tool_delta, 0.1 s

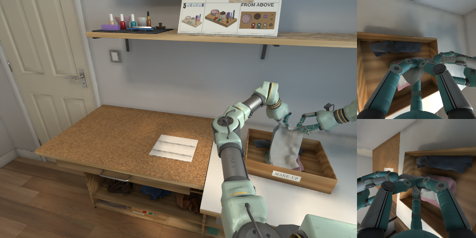R 579 473 799, -52 66 55, 42 75 -51, 3, tips 0 -10 143, 8 2 144, -9 5 143. L 506 460 823, 59 76 28, 77 -64 9, 0, tips 0 8 148, 6 -1 148, -8 -5 150. Base. Camera 666, 0 47 88, 100 -1 0

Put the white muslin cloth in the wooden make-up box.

R503502503501500500497t500504498i492498496m508496496 L503499504500500500508t500486492i482508489m522513486 B500500500
